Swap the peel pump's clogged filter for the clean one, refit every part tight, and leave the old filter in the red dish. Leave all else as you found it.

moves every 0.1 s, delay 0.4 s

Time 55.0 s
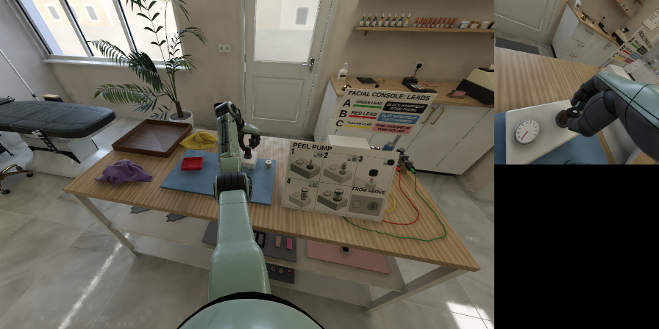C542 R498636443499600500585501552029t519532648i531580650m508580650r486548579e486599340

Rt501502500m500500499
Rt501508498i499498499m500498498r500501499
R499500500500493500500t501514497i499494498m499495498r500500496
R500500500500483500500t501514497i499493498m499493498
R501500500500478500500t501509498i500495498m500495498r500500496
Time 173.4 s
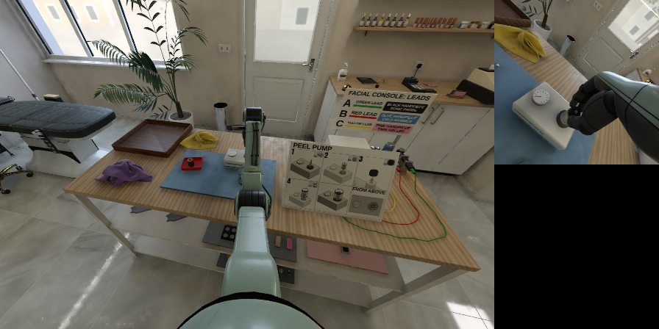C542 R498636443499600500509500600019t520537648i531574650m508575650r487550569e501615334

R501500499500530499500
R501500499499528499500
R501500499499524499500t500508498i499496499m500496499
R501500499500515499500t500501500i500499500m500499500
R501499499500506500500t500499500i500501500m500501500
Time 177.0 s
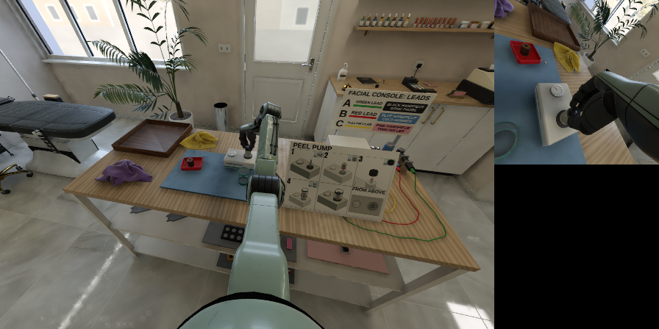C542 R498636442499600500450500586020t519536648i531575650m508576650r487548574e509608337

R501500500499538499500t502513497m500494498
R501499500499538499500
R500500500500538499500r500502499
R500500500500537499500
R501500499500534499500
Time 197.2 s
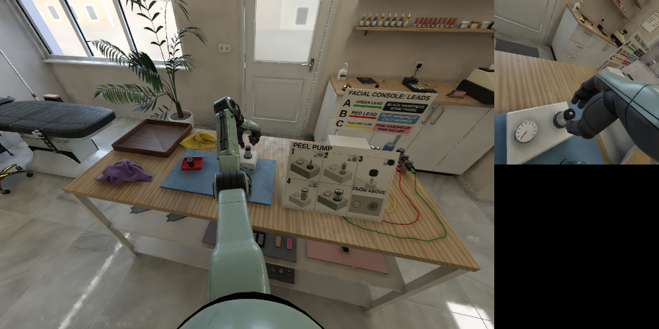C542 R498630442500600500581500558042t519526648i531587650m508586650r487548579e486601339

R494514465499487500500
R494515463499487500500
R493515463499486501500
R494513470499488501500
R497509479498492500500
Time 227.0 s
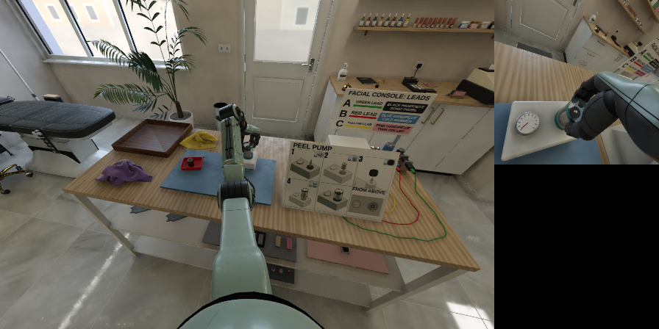C542 R498637443499600501575500566048t520522649i531589650m508589649r487551567e489608337

R500500499499499500500i500501500
R500500500499492500500t500499500m500501500
R500500500500483500500t500499500i500501500
R500500500500477500500t500495500i500505500m500505500r500500501
R500500500500476500500i499508499m500507500r500499506
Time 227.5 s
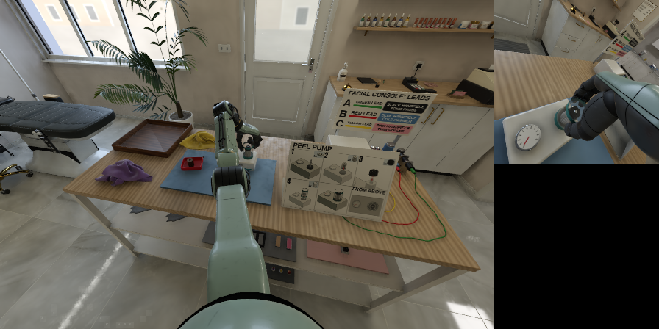C542 R498637443500600501589500546051t520520649i532590651m508591649r487551567e485596341

R500500500500473500500i499505499m500505500r500498509
R500501500500467501500t500499500m500501500r500499509
R501500500500463501500r500499506
R501500500500462501500i500499500
R501500500500462501500r500500502
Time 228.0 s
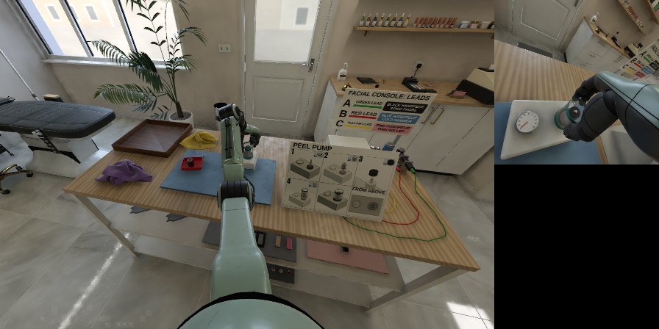C542 R498637443500600500567500575062t520516649i531597650m508597650r487549571e489608337

R500500500500462501500
R500499500500463501500
R501499500500464501500
R501499500500467502500
R501499500500472502500
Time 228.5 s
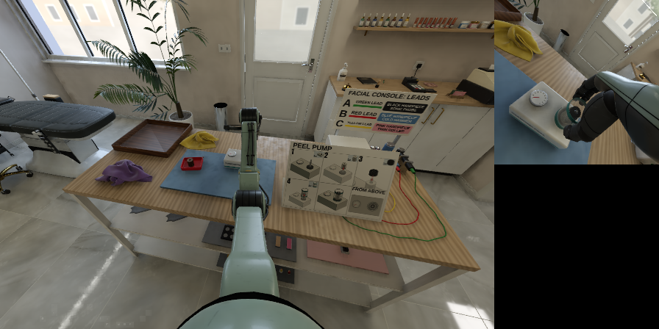C542 R498637443501600500502500600062t520515649i531597650m508597650r487548579e499615334

R500500500500474501500
R500500499500477501500t500503500i500498500m500498500
R500499499500485501500t500505500i500495500m500495500
R500499500500493501500t500505500
Rt500504500i500495500m500496500
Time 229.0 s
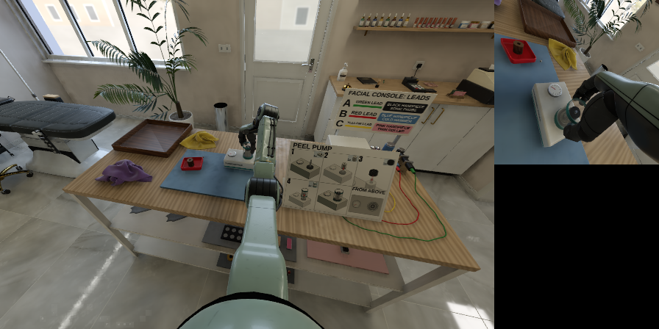C542 R498637443501600500444500583062t520515649i531597650m508597650r487548580e509606338

R500500500t500504500i500496500m500496500
Rt500499500i500496500m500496500
Rt500501500i500501500m501500500
R500500500500503500500t500507499i500498500m500498499r500500499
R500500499500511500500t501515498i499495500m500495499r500500496
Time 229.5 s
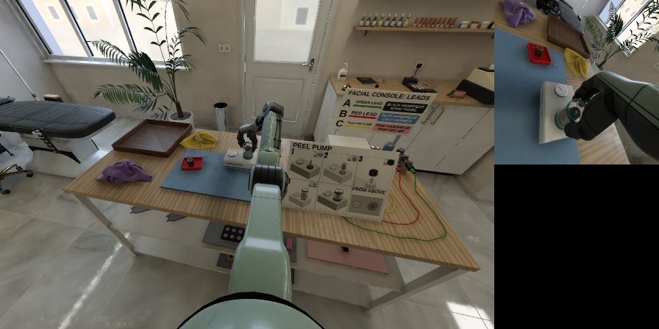C542 R498637443500600500428500570052t520520649i531591650m508591650r487548580e512595341

R500500500500519500500t501520497i499491499m499491498
R500500500500522500500t502518497r500500496
R500500500500522500500t502519496i499489498m500489497r500500497
R500501500499526499500r500500497
R500501500499532499500r500501497
R500500500500536499500r500501497
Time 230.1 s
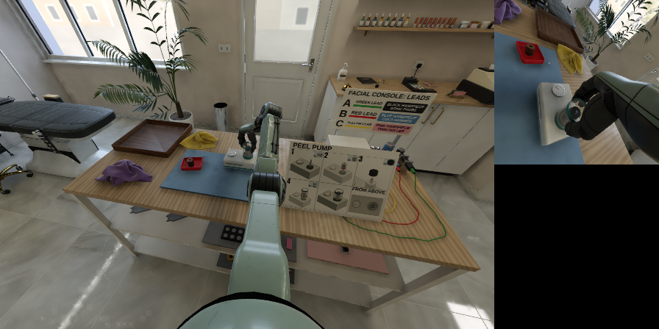C542 R498637443499600500440499580048t519523649i531589650m508590650r487549576e510603339

R499500500500537499500
R500501500500538499500m499490498r500501497
R500501500499538499500
R500500500499538499500
R500501500499538499500r500501498
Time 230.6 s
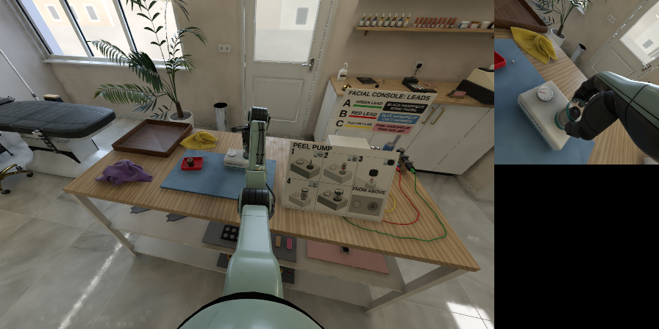C542 R498637443499600500491500600047t520523648i531589650m508590649r487549571e503615334

R500500499500533499500
R501500499500526499500t506519497
R501500499499523500500
R501500499499523500500t512519497m499489497
R500500499499520500500
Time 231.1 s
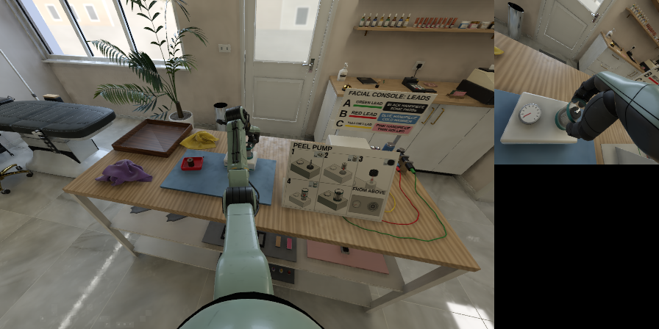C542 R498637443500600501564500577047t516523648i531588650m508590650r487551568e489609336

R500500499499512500500t515520497
hold
Rt517520497i497490498
hold
Rt512513499i498493499m500494499
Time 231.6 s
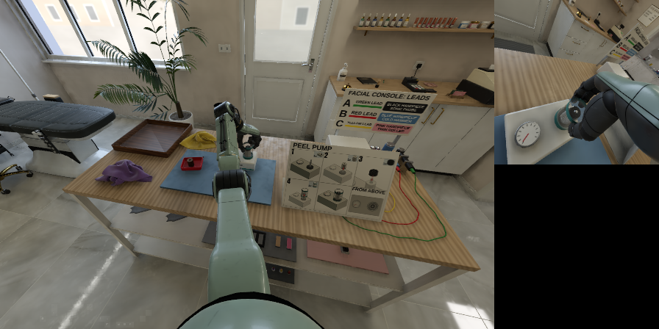C542 R498637443500600500587500549046t512523648i532588650m508589650r487551567e485598340

Rt502503500i499498500m500499500
Rt499500500i500501500m500501500
Rt500499500
Ri500501500
Rt501499500i500501500m500501500
Rt501496500i500504500m500503500
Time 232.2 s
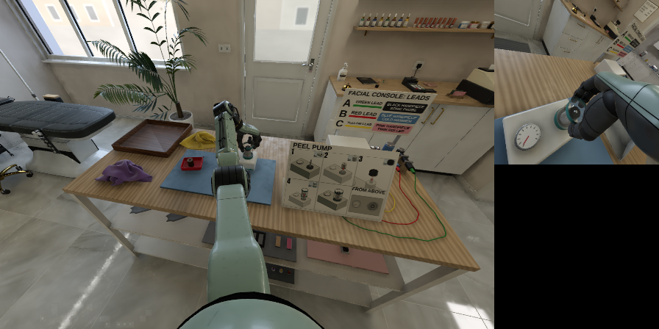C542 R498637443500600500588500547048t512522648i532589650m508589650r487551567e485596341

Rt504492500i499508500m500508500r500498505
R500499500t505491501i499510500m500510500r500497507
Rt505493501i499508500r500497508
Rt504496501i499504500r500499507
Rt503499500r500500505
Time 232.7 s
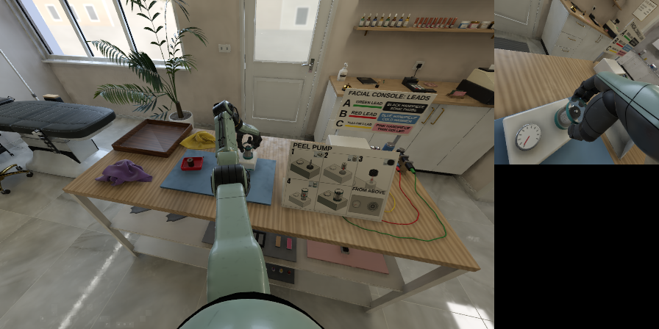C542 R498637443500600500589500545054t512519648i533593650m508593650r487551567e485595341

Rr500501503
hold
R500497500r500500501
R500493500502499501500
R500488499504497502500
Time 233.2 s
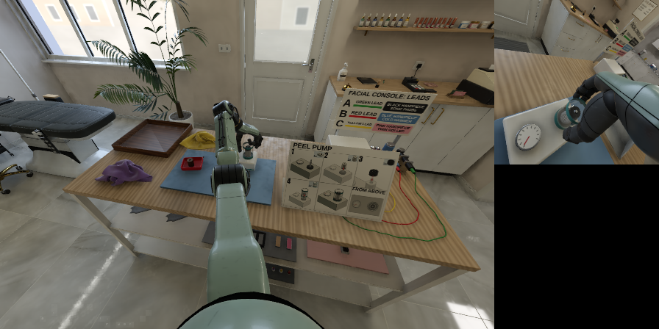C542 R498637443500600500589500545072t519511649i531602650m508601650r487548579e485595341

R501484498504496503500
R502478497505496504500t500498500i500502500m500502500
R502476492506495504500
R501477486506495504500
R500483480505495504500
R500489475505496504500
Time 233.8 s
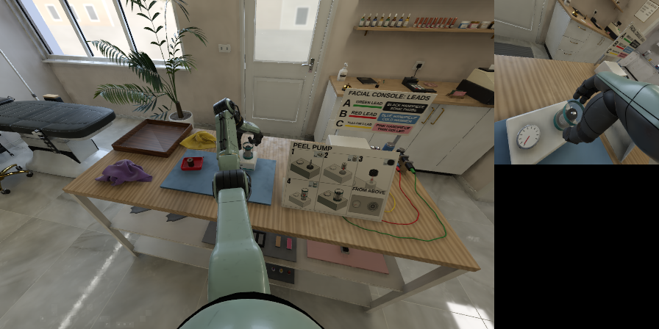C542 R498632443497600504587500549071t519511649i531602650m508601650r487548579e486600340

R501492472505496504500
R501492469505495504500
R501491467505495504500
R501490465505495505500
R501490464505494505500
